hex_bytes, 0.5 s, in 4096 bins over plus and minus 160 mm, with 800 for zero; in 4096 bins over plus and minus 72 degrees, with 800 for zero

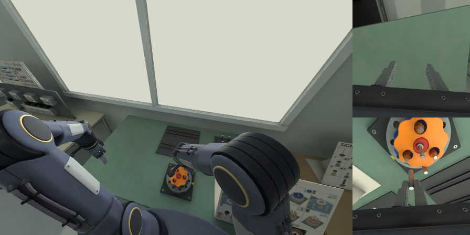R 70 633 314, 21 95 21, -71 0 70, 11. L -405 580 337, 0 100 0, -87 0 49, 60. Base. Camera 761, 0 65 76, 100 0 0

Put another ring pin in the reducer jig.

86F803981800800800FFF800800800800800800758800800800
